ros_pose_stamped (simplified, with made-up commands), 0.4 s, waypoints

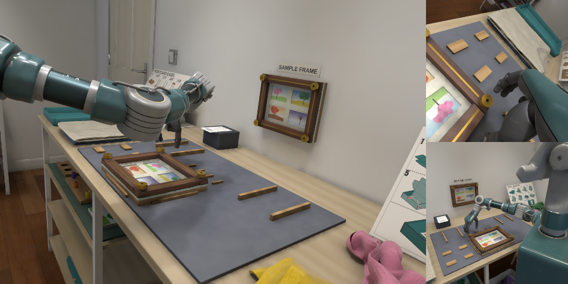R 602 -258 892, 0 1 -100, 18 98 1, 68, tips 15 7 124, 23 90 125, 6 91 125, -10 40 66, -22 39 60. Base. Camera -231 -837 1188, 86 43 -27, 47 -88 10
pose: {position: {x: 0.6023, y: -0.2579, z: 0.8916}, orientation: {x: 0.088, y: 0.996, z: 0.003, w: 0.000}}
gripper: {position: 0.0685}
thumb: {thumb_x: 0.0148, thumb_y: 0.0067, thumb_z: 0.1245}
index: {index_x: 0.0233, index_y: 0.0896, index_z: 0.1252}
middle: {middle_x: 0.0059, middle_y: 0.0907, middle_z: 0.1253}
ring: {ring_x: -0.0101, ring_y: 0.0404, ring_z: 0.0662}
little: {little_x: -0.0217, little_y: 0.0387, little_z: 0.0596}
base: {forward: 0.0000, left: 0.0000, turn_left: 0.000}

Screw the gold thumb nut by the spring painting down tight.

pose: {position: {x: 0.6027, y: -0.2324, z: 0.8908}, orientation: {x: 0.088, y: 0.996, z: 0.003, w: 0.001}}
gripper: {position: 0.0397}
thumb: {thumb_x: 0.0148, thumb_y: 0.0171, thumb_z: 0.1246}
index: {index_x: 0.0233, index_y: 0.0723, index_z: 0.1255}
middle: {middle_x: 0.0059, middle_y: 0.0728, middle_z: 0.1253}
ring: {ring_x: -0.0101, ring_y: 0.0404, ring_z: 0.0663}
little: {little_x: -0.0214, little_y: 0.0387, little_z: 0.0597}
base: {forward: -0.0001, left: 0.0000, turn_left: 0.000}
